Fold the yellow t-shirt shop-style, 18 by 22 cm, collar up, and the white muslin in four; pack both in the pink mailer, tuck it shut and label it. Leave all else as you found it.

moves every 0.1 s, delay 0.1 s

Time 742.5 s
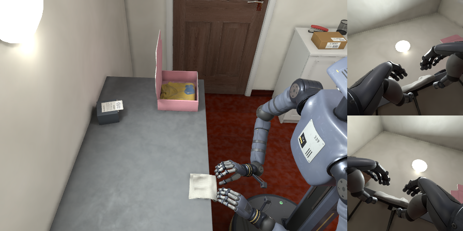C545 R554768412412524460473404501050t515514624i521579626m504579626r487579622l472581610e622748502 L553768392415524547527596499050t515485624i521421625m504421625r487420622l472418610e637749306

hold
R497501500 L498501500
R495502500 L495502500
R493503500 L493503500
R493503500 L493503500
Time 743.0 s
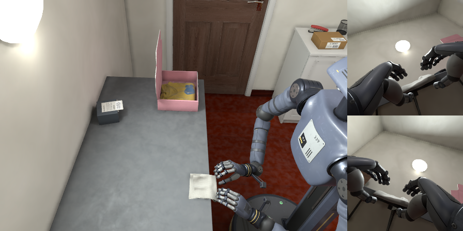C545 R553768412412524460473404501050t515514624i521579626m504579626r487579622l472581610e622748502 L552768392415525547527596499050t515485624i521421625m504421625r487420622l472418610e636749306

R493502501 L493502500
R492501501 L492501501
R491500501 L491500501
R491500500 L491500500
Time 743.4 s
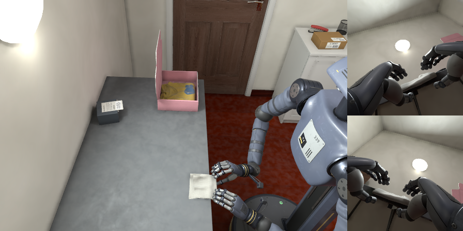C545 R549769412412524460473404501050t515514624i521579626m504579626r487579622l472581610e620748501 L549769392415525547527596499050t515485624i521421625m504421625r487420622l472418610e634749307

R490500500 L490499500
R490499500 L490499501
R492498501 L492498501
R494497501t500501500i500499500m500499500r500498500l500498500 L494497500t500498500i500502500m500502500r500502500l500502500
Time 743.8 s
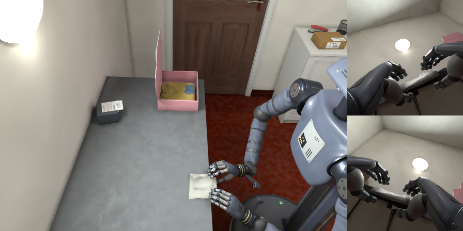C545 R545769412412525460473404501050t515514624i521579626m504579626r487579622l472581610e618748500 L544769392415525547527596499050t515485624i521421625m504421625r487420622l472418610e631750308

R497495500t500506499i500497499m500498499 L496495500t501494500m500501500
R499493499t500504500i500496500m500496500r500497500 L499493500t500496500i500503500m500503500r500503500
R500493500t500503500m500499500r500496500l500497500 L500493500i500501500m500501500r500506500l500506500
R501495501t500507500i500495500m500497500r500494500l500494500 L501495500t500493499i500504500m500503500
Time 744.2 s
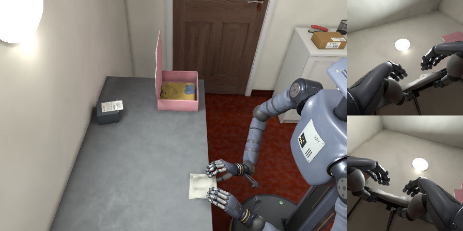C545 R543767412412525460473404501044t515518624i521577625m504577625r487577622l472580610e617747501 L542767392415524547527596499044t515481624i521423625m504422625r487422622l472420610e631749308

R502496500t500501500i500498500l500495500 L502497500t500496500i500504500m500505500l500503499
R502498500t500505499i500496499r500495500l501494500 L503498500i500504500r500504500l500503500
Rt500501500i500496500m500497500l501498500 Lt500498500i500504500m500505500l500503500
R501501500t500503500i500495500m500495500r500496500l500496500 L501501500t500497500i500504500m500505500r500505500l500505500
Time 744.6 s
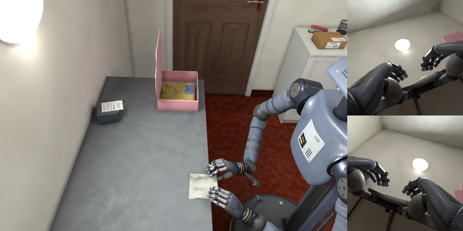C545 R544765413412525460473404501037t515522624i521573625m504575625r487571622l472574610e618747501 L543765392415525547527596499035t515477624i521427625m504427625r487428622l472425609e631749307

R501502500t500502501i500496500 L500503500i500504500m500505500
R501503500t500503500i500495500m500495500r500496500l500495500 L500503500t500498500i500504500m500505500r500504500l500505500
R500503500t500504500m500495500 L500502500t500497500i500504500m500504500
R500503500t500504500i500495500m500495500r500495500l500495500 L501502500i500504500m500505500r500504500l500505500
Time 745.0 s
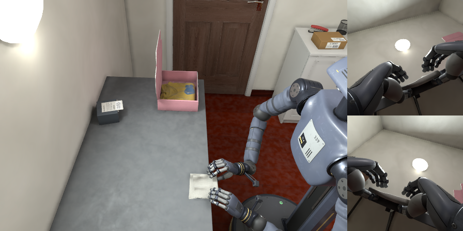C545 R544766413412524460473404501028t515525624i521567625m504569625r487567622l472569610e618747501 L543766392415525547527596499027t515475624i521432625m504433625r487433622l472431609e631749307

R500502500t500504500m500495500 L501502500t500497500i500504500
R500502500t500504500i500495500m500495500r500495500l500496500 L500503500t500497500i500504500m500505500r500505500l500504500
R501502500t500504500m500495500 L500503500t500497500i500504500m500503500
R501502500t500504500i500495500m500495500r500496500l500496500 L500502500t500497500i500504500m500504500r500505500l501504500
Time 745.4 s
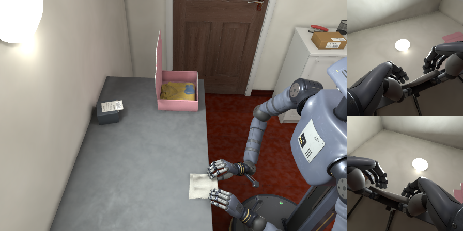C545 R544767413412525460473404501018t515530624i521562625m504563625r487562622l472564610e618747501 L543767392415525547527596499019t515471624i521437625m504439625r487438622l472436609e631749307

R500502500t499504500i500497500m500496500 L501502500t500496500i500504500
R500502499t499504500 L501502500i500503500
Rt500505499i500497499r500494500l500494500 Lt500496500l500501500
R500501500t501511497i499493498m501497499r500493500l500493500 Lt500498500i500499500l500501500
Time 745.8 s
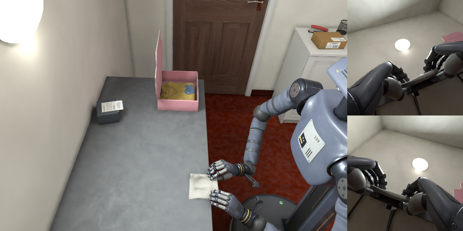C545 R544768413412525460473404501008t515534624i521557625m504558625r487558622l472560610e618748500 L544768392415525547527596499010t515467624i521442625m504442625r487442622l473440609e631750308

Rt502517494i499490497m501495498 Lt500494498i500503499m500503499r500505500l500506500
Ri499491497m500495498r501495498 L499500500t501488496i500507498m500505498
Rm500495498r501494498l501498500 Lt501484494i499510497m501506498
Rt502513495i500490496 Lr501504498
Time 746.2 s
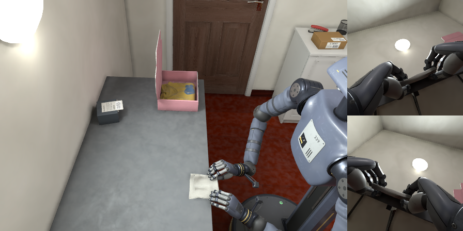C545 R545768413412524460473404501001t515540623i521555625m504556625r487554623l472554610e618748500 L544768392415524547527596499002t516461622i521445624m504443625r487445622l473444609e631750308

R500502500m500495498r500496498 Ll500501500
Rr501495498 Lm500506498
Ll500501500
Rt501514494 Lt501488495i500508497r500502499
Rm501495498 Ll500501500
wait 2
R500497500500501496500 L500496500500500496500t501487495
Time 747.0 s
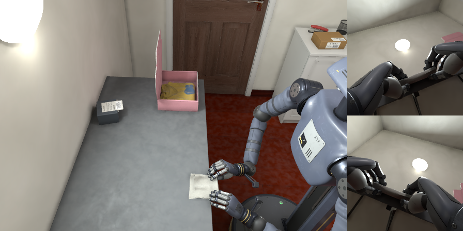C545 R544768413411524460474404501000t516540623i522555625m504556625r488553623l473552610e618748500 L543768392415524547527596499001t515460622i521445625m504443625r487447621l473447609e631750308

R499491500499501492500t501514495 L500490500500500492500
R499487500499500491500 L500487500500500491500
R500485500500500491500 L499486500499500491500i500509497m500505498e513499496
R499485501499500490500i499490496m500495498l500499500 L498485500499500490500
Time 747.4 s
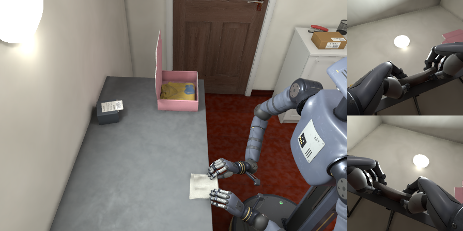C545 R544765412414532461465406502000t516540623i522555625m504556625r488549621l473552610e619747503 L543765392418532547536593499000t516460622i521445625m504445625r488449620l473447609e633749306

R498486501499500489500m500494498e499493509 L498485500500500489500
R496485500499500489500 L497486500500500489500m500505498l500501500
R495485500499500489500 L495486500499500489500
R495485500500500489500i499489496 L494484500499500489500t501486495
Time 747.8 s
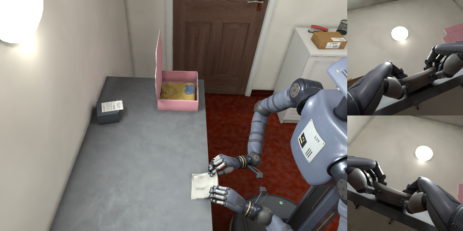C545 R543759413420545460450413503000t516540623i522555625m504555625r488549621l473551610e619744506 L543759392424545547550586498000t516460622i521445625m504446625r488449620l473448609e639749306

R494484500500500488500t501515494 L494483500500500489500
R493484501499500488500 L493484501500500488500
R491484501499500488500 L491485501499500488500i499509497m501505498
R490485501499500488500 L490485500499500488500
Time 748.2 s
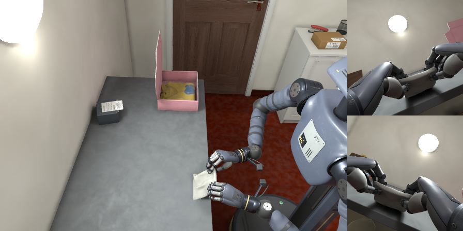C545 R541752413429558460436423503000t516540623i522554625m504555625r488549621l473551610e617742508 L540752392433557547564577498000t516460623i521445625m504446625r488449620l473448609e637748305

R490484500499500488500 L490485500499500487500
R490484500499500488500 L491485501499500487500l500501500
R490484501500500488500 L491485501499500488500t501485495i499510497
R489484501500500488500e475488500 L490484501500500488500
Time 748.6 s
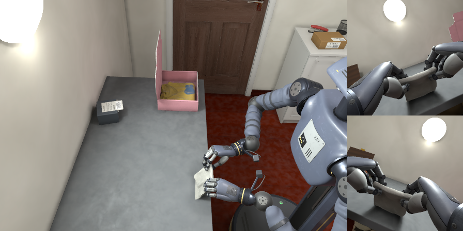C545 R537746413441569459423436504000t516540623i522554625m504555625r488549621l473551610e609739508 L536746392445570546577564497000t516460623i521445625m504446625r488449620l473449609e621742300

R489484500499500488500e474487499 L489484501500500488500i499510496
R489485500499500489500e476487498 L489485500499500488500t501484494i499511496m500506498l500501500
R490485501499500489500 L490485500499500489500
R491485501500500490500 L491484501500500490500m500507497
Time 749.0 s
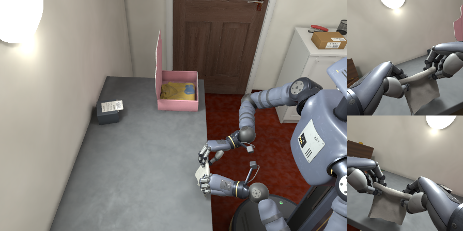C545 R533739413454578458413451504000t516540623i522554625m504555625r488549621l473551610e599734508 L532740393458579545587549497000t516460624i521445626m504446626r488449620l472450609e607737299

R492484500500500491500 L491484501500500491500
R493484500500500492500 L493484501500500493500
R494484500500500494500 L494484500500500494500
R495485500500500494500 L494484500499500494500e481486502
